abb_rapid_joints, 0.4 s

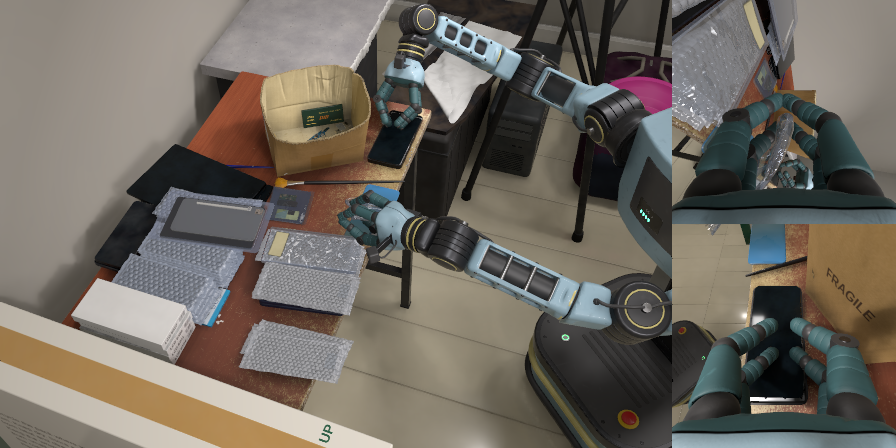R joints -9 69 47 87 108 -96 40, 431 -500 38, 54 54 -65, 71 -71 0, 12, tips 18 -14 131, 19 14 131, -19 14 131, -19 -14 131. L joints 88 -13 -66 39 -87 32 -30, 646 -248 103, 45 -85 -28, 3 -29 96, 0, tips 19 4 132, 19 -7 133, -19 -7 133, -19 9 132. Torso joints 367. Camera 990 575 1127, -23 -61 -76, -91 41 -5
T_ROB_R: MoveAbsJ [-9.5,69.3,47.3,87.4,107.9,-95.7,39.6], vmax, fine, tool0;
T_ROB_R: g_MoveTo 11.8;
T_ROB_R: Set_thumb [18.4,-13.7,131.1];
T_ROB_R: Set_index [18.6,14.3,131.1];
T_ROB_R: Set_middle [-18.6,14.1,130.9];
T_ROB_R: Set_ring [-18.6,-14.1,130.5];
T_ROB_L: MoveAbsJ [87.6,-12.8,-66.3,39.4,-86.7,31.8,-30.4], vmax, fine, tool0;
T_ROB_L: g_MoveTo 0.0;
T_ROB_L: Set_thumb [18.6,3.7,132.1];
T_ROB_L: Set_index [18.6,-6.6,133.0];
T_ROB_L: Set_middle [-18.6,-7.2,133.4];
T_ROB_L: Set_ring [-18.6,9.2,132.4];
Set_torso [366.6];

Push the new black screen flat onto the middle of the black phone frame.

T_ROB_R: MoveAbsJ [-9.5,69.3,47.2,87.3,107.9,-95.6,39.6], vmax, fine, tool0;
T_ROB_R: g_MoveTo 11.5;
T_ROB_R: Set_thumb [18.4,-14.3,131.1];
T_ROB_R: Set_index [18.6,13.9,131.4];
T_ROB_R: Set_middle [-18.6,14.5,131.1];
T_ROB_R: Set_ring [-18.6,-14.3,131.1];
T_ROB_L: MoveAbsJ [87.6,-12.9,-66.2,39.3,-86.7,31.8,-30.5], vmax, fine, tool0;
T_ROB_L: Set_thumb [18.7,-10.0,125.0];
T_ROB_L: Set_index [18.6,14.9,121.4];
T_ROB_L: Set_middle [-18.6,15.0,121.3];
T_ROB_L: Set_ring [-18.6,-11.5,122.1];
